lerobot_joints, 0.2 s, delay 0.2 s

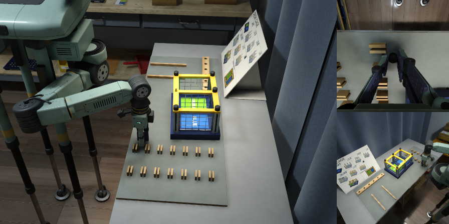R joints 112 94 -77 138 -78 95 -153, 457 -214 858, 0 0 -100, 0 100 0, 20. Torso joints 611. Base. Camera 636 -1171 1767, -6 78 -62, 100 8 0
{"j1.pos": 112.2, "j2.pos": 94.0, "j3.pos": -77.4, "j4.pos": 138.2, "j5.pos": -78.0, "j6.pos": 95.5, "j7.pos": -153.1, "grip.pos": 17, "t1.pos": 611.4, "forward.pos": 0.0, "left.pos": 0.0, "turn_left.pos": 0.0}

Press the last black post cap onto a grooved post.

{"j1.pos": 112.2, "j2.pos": 94.3, "j3.pos": -76.6, "j4.pos": 138.0, "j5.pos": -77.2, "j6.pos": 95.8, "j7.pos": -153.1, "grip.pos": 7, "t1.pos": 611.4, "forward.pos": 0.0, "left.pos": 0.0, "turn_left.pos": 0.0}
